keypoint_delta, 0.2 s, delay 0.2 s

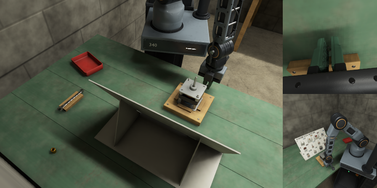R 300 633 632, 0 100 0, 84 0 -54, 9. Base. Camera 1465, 1 74 67, 100 -1 0

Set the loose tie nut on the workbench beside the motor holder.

R499521500509499494494499504 B500500500
